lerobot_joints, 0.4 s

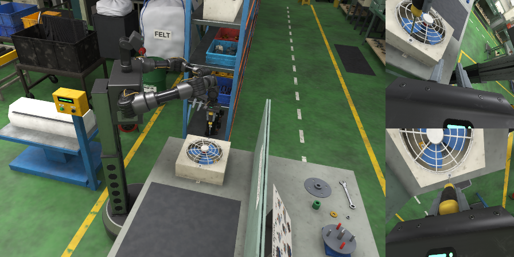R joints 106 0 -116 75 -69 22 101, 577 -43 282, 0 0 -100, -90 43 0, 29. L joints 76 34 -78 86 -67 40 -119, 493 101 280, -39 -75 -54, -89 15 43, 30. Torso joints 911. Base. Camera 227 -1582 1363, 12 79 -60, 99 -12 4
{"right_j1.pos": 106.3, "right_j2.pos": -0.1, "right_j3.pos": -115.7, "right_j4.pos": 75.3, "right_j5.pos": -69.0, "right_j6.pos": 22.1, "right_j7.pos": 101.5, "right_grip.pos": 26, "left_j1.pos": 75.6, "left_j2.pos": 34.4, "left_j3.pos": -78.4, "left_j4.pos": 85.6, "left_j5.pos": -67.1, "left_j6.pos": 40.2, "left_j7.pos": -119.3, "left_grip.pos": 27, "t1.pos": 911.1, "forward.pos": 0.0, "left.pos": 0.0, "turn_left.pos": 0.0}

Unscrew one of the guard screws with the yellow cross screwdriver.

{"right_j1.pos": 104.3, "right_j2.pos": -0.1, "right_j3.pos": -115.9, "right_j4.pos": 75.8, "right_j5.pos": -68.2, "right_j6.pos": 20.0, "right_j7.pos": 102.2, "right_grip.pos": 0, "left_j1.pos": 75.5, "left_j2.pos": 34.4, "left_j3.pos": -78.4, "left_j4.pos": 85.7, "left_j5.pos": -67.1, "left_j6.pos": 40.2, "left_j7.pos": -119.3, "left_grip.pos": 27, "t1.pos": 911.1, "forward.pos": 0.1, "left.pos": 0.0, "turn_left.pos": 0.0}
